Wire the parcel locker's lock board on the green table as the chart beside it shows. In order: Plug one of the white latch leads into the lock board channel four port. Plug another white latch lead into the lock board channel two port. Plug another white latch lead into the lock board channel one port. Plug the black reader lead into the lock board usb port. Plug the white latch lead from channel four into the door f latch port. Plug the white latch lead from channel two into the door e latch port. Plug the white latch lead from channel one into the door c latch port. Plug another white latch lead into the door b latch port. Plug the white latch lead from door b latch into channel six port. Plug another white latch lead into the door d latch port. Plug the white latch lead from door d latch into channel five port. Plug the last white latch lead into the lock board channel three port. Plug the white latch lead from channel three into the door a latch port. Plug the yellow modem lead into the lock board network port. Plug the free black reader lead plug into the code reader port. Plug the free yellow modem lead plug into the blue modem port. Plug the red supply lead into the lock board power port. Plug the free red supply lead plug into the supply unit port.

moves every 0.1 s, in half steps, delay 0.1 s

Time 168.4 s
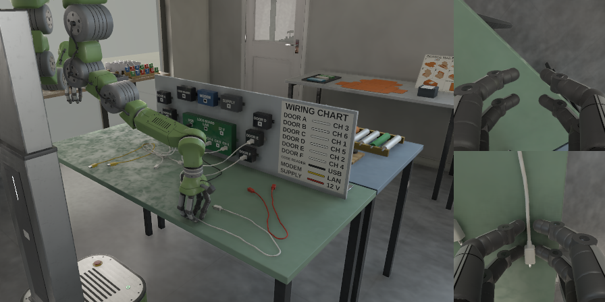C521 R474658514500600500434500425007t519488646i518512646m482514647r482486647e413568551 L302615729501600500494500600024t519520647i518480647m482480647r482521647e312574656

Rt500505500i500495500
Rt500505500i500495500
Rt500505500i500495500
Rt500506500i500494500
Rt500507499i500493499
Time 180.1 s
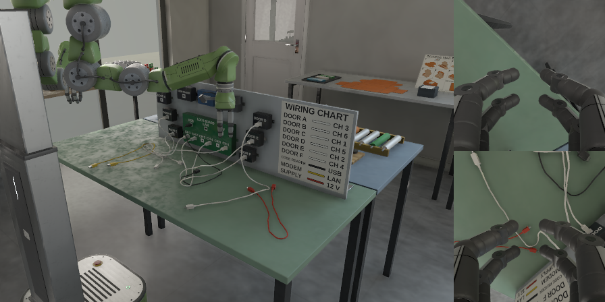C521 R499604566501600500510500599023t518480646i518519647m482520647r482480647e423556565 L302615729501600500494500600024t519520647i518480647m482480647r482521647e312574656

R472526478500600502500e475524494 Le500500502
R474526476500600500500e475520494
R475528472500600500500e475512494
R477526470500600500500
R479526470500600500500
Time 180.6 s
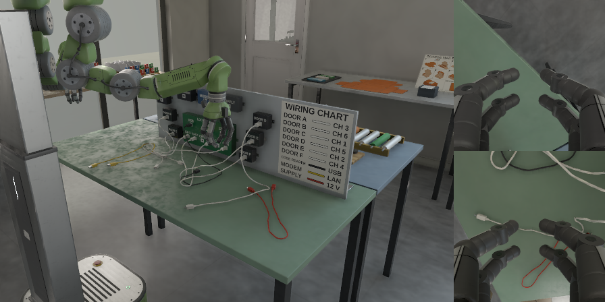C521 R491612559500600500588500548023t518480646i518519647m482520647r482480647e415560563 L302615729501600500494500600024t519520647i518480647m482480647r482521647e312574656

R479528468500600500500
R479528466500598500500
R479526462500598500500
R478526460500598500500
R478526456500596500500
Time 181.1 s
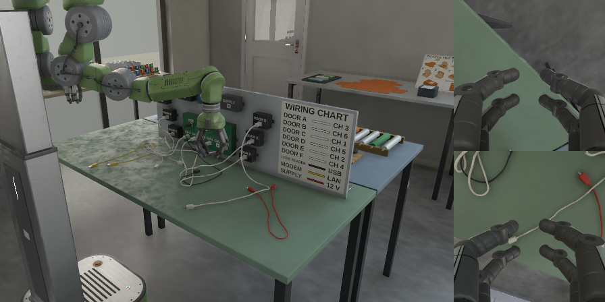C521 R486619551500600500593500462023t518480646i518519647m482520647r482480647e410559561 L302615729501600500494500600024t519520647i518480647m482480647r482521647e312574656

R478528454500592500500
R476528454500582500500
R474530456498572500500
R474528460498560500500
R475528464500550500500
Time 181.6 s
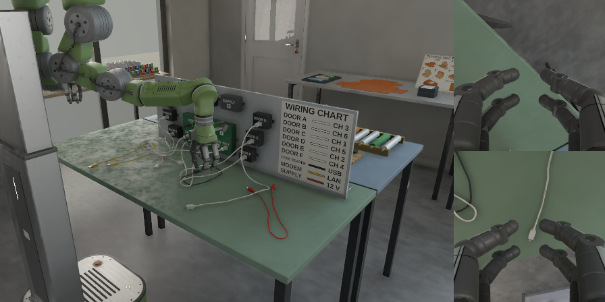C521 R480627540499600500547500412023t518480646i518519647m482520647r482480647e407560560 L302615729501600500494500600024t519520647i518480647m482480647r482521647e312574656

R477526468500538500500
R480526474500528500500
R482530478498518500500
R484532481
R489530489500502500500
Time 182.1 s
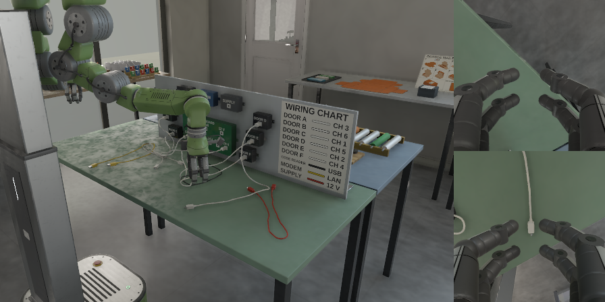C521 R476634534499600500525500403023t518480646i518519647m482520647r482480647e405561559 L302615729501600500494500600024t519520647i518480647m482480647r482521647e312574656

R495524492
R498516496
hold
hold
hold
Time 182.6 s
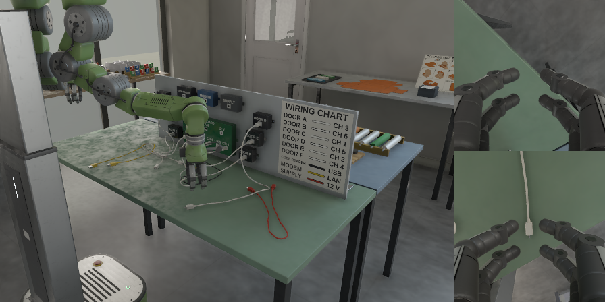C521 R475638533499600500525500403023t518480646i518519647m482520647r482480647e404563559 L302615729501600500494500600024t519520647i518480647m482480647r482521647e312574656

R500506500
R500516500
R500530502500498498500
R500542502
R500554500
R500560500
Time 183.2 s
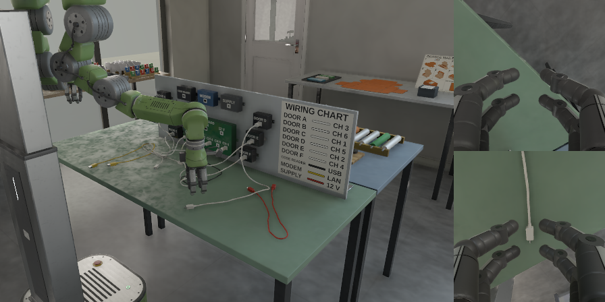C521 R475644533500600500526500403023t518480646i518519647m482520647r482480647e404565559 L302615729501600500494500600024t519520647i518480647m482480647r482521647e312574656

R500558500
R500548500
R500534498
R498522498500500498500
R498510498
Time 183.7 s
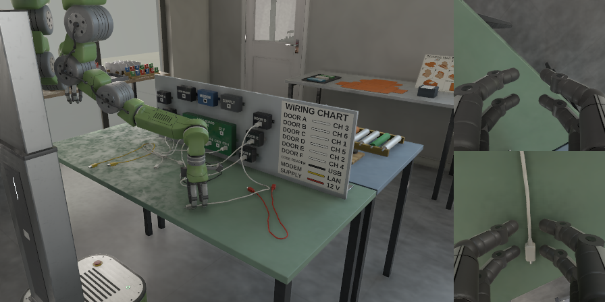C521 R475657533500600500526500403023t518480646i518519647m482520647r482480647e407570558 L302615729501600500494500600024t519520647i518480647m482480647r482521647e312574656

Ri500501500
hold
hold
Rt500503500i500497500m500497500r500502500
Rt500505500i500495500m500495500r500505500
R498502500
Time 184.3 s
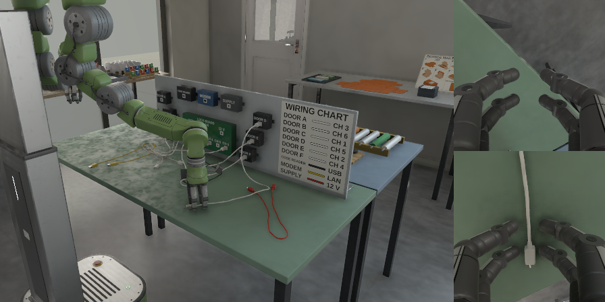C521 R475658533500600500526500403019t518482646i518518647m482518646r482481646e407570558 L302615729501600500494500600024t519520647i518480647m482480647r482521647e312574656

Rt500505500i500495500m500495500r500505500
Rt500505500i500495500m500495500r500505500
Rt500505500i500495500m500495500
Rt500505500i500495500m500495500r500505500
Rt500505500i500495500m500501500r500499500
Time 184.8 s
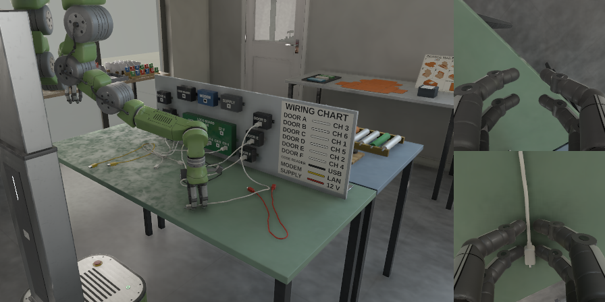C521 R475658533500600500526500403005t518490646i518511647m482514647r482486647e407570558 L302615729501600500494500600024t519520647i518480647m482480647r482521647e312574656

Rt500505500i500495500m500501500
Rt500505500i500495500r500499500
Rt500506500i500494500
Rt500504499i500493499
Rt500515493i500479490m500480492r500519492
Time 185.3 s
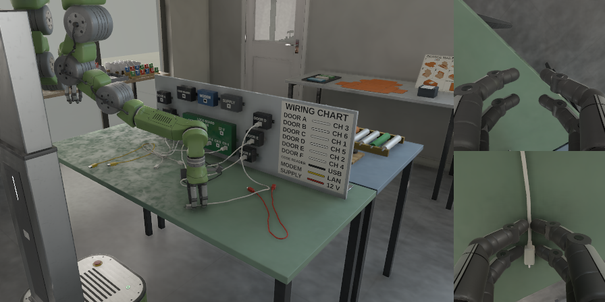C521 R475657533501600500526500403001t518492648i518509648m482515647r482485647e406570558 L302615729501600500494500600024t519520647i518480647m482480647r482521647e312574656

Rt500528483i500462475m500463479r500537479
R498504498t500536473i500452459m500453465r500546465
R498494500r500545466
R496480500t500534475i500453461m500455466
R500460500i500457463r500544467
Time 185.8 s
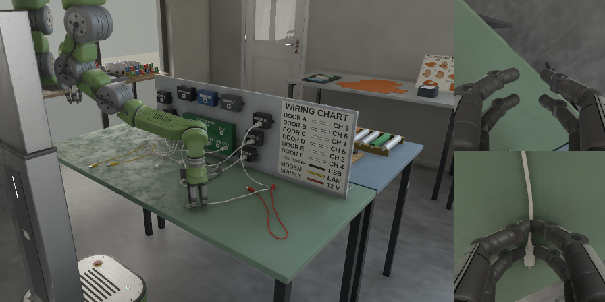C521 R475656533500600500526500403000t519496646i518505646m482511646r482488646e406570559 L302615729501600500494500600024t519520647i518480647m482480647r482521647e312574656

R500446500500498500500i500457464
R503438506500492500500
R505438514500486500500e492486505
R510442525502476502500e497494506
R513444537502466502500e499502506
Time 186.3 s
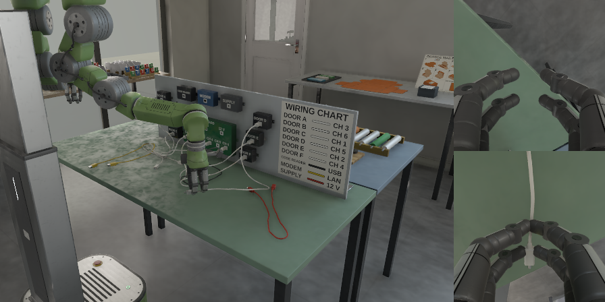C521 R476642537501600500535500406000t519496646i518505646m482511646r482488646e404566560 L302615729501600500494500600024t519520647i518480647m482480647r482521647e312574656

R518450547500454500500
R521460554500444500500
R522470562500432502500
R522478566502424502500
R518484569502414502500
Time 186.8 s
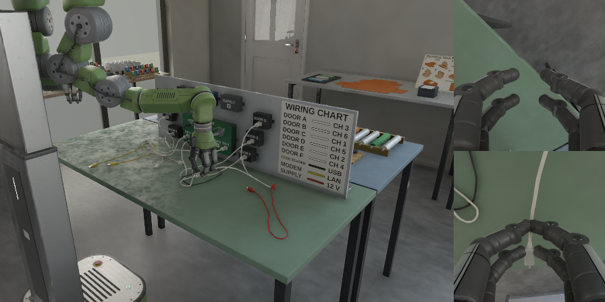C521 R481632549500600499573499432000t519496646i518505646m482511646r482488646e405565561 L302615729501600500494500600024t519520647i518480647m482480647r482521647e312574656

R514484567502408500500
R510484565500404500500i500456463
R506486564502402500500
R502486564502402500500
R498488562502402500500
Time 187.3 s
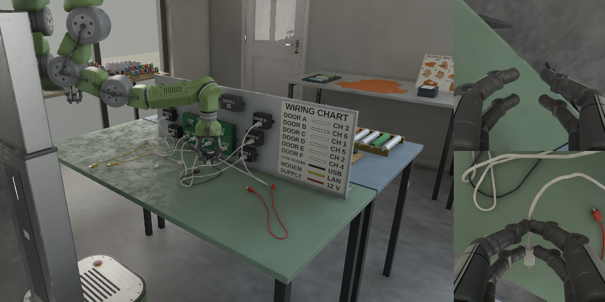C521 R484629567500600500600500508000t519496646i518505646m482511646r482488646e407566564 L302615729501600500494500600024t519520647i518480647m482480647r482521647e312574656

R495486561500400500500
R495488559500402500500
R493488557500402502500
R491490555502402502500
R489492555502402500500
